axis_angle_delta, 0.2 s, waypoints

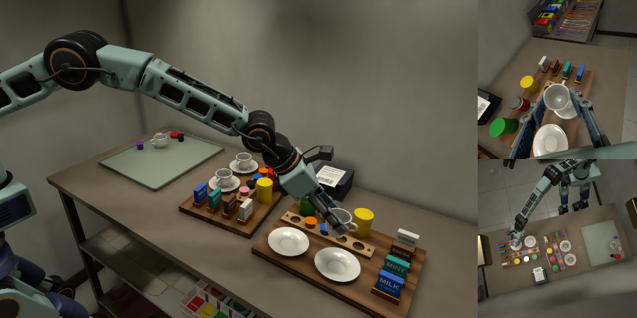R 482 -702 951, 37 -52 -77, -81 -58 0, 54. Base. Camera -111 -863 1424, 71 51 -49, 58 -81 -1

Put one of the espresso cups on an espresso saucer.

position: -0.6 -1.4 -4.5; rotation: -0.87 -0.23 -0.44 0.5; gripper: 5.1
base: 0.0 0.0 0.0
